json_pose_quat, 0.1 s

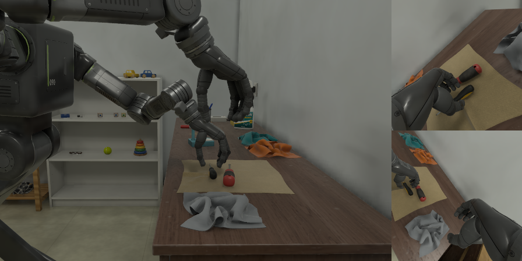R 529 -307 1021, 1 0 -100, 90 44 1, 46, tips 15 16 124, 21 77 125, 4 78 126, -12 77 122, -28 80 109. L 532 -43 845, 0 0 -100, -100 5 0, 32, tips 15 -23 124, 21 -71 126, 4 -71 126, -13 -71 122, -28 -73 109. Base. Camera 469 -941 1108, 2 98 -18, 100 -2 1
{"right": {"position": [0.529, -0.307, 1.021], "rotation": [0.002, 0.528, 0.849, 0.004], "gripper": 0.046, "thumb": [0.015, 0.016, 0.124], "index": [0.021, 0.077, 0.125], "middle": [0.004, 0.078, 0.126], "ring": [-0.012, 0.077, 0.122], "little": [-0.028, 0.080, 0.109]}, "left": {"position": [0.532, -0.043, 0.845], "rotation": [0.002, 0.688, -0.726, -0.001], "gripper": 0.032, "thumb": [0.015, -0.023, 0.124], "index": [0.021, -0.071, 0.126], "middle": [0.004, -0.071, 0.126], "ring": [-0.013, -0.071, 0.122], "little": [-0.028, -0.073, 0.109]}, "base": [0.000, 0.000, 0.000]}

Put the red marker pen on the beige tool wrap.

{"left": {"position": [0.531, -0.035, 0.882], "rotation": [0.002, 0.675, -0.738, -0.002], "gripper": 0.033}}
